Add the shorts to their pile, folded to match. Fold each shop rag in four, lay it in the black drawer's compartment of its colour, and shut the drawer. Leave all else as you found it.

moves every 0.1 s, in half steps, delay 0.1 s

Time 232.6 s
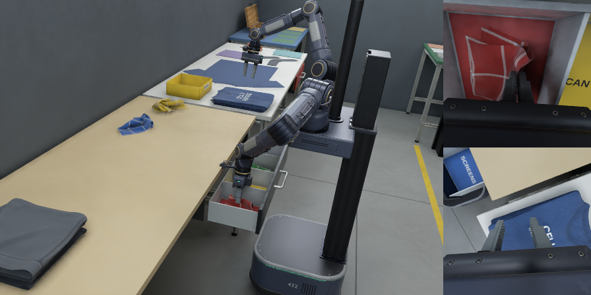C525 R551655827491598485415500552041e622559816 L540743640497599488529513595003e569636593

L503504505507500498500
L503504505504500498500
L502502504503500500500
hold
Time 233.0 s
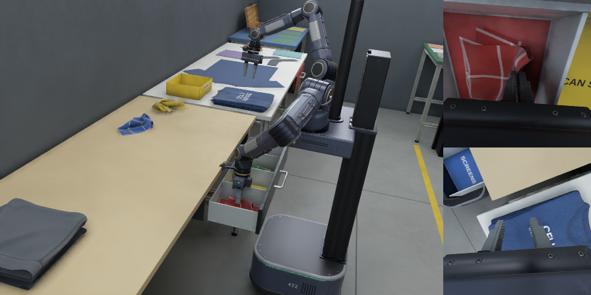C525 R551655827491598485415500552041e622559816 L540744641498600491529509595003e570637592

hold
L502498501500500500511
hold
hold
L501500498
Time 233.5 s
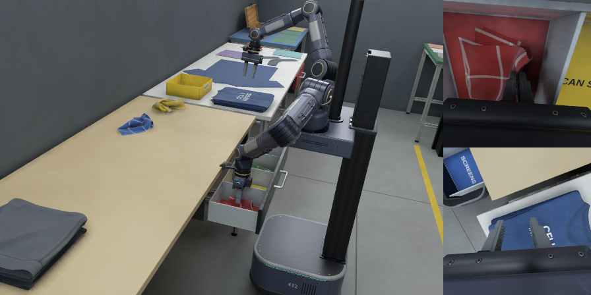C525 R551655827491598485415500552041e622559816 L540744642498600491529509595009e570637592

hold
hold
hold
L502492504504500498500
L504484508507500498500
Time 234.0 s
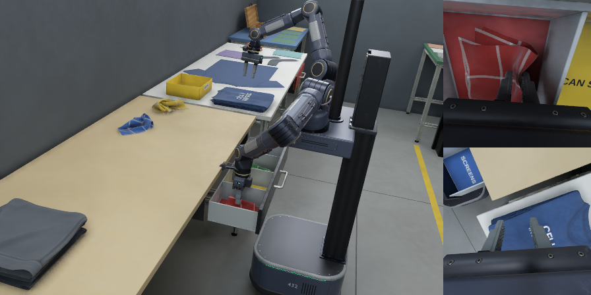C525 R551655827491598485415500552041e622559816 L540744641498600491529509595014e570637592

L504476508508500499500
L502470507506500499500e509480492
L502466504504500498500
L503462500
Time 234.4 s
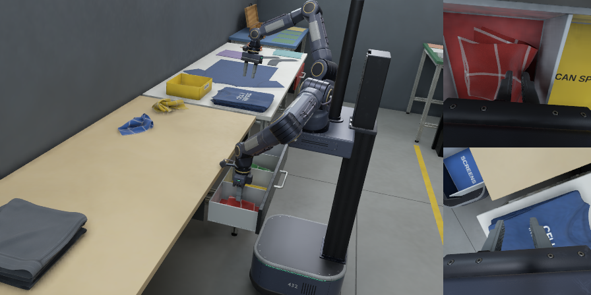C525 R551655827491598485415500552041e622559816 L541739643499600496529504596014e571632591

L502462497
L501460496500500500505
L501462493e512470491
L499462489502500501509e515468491
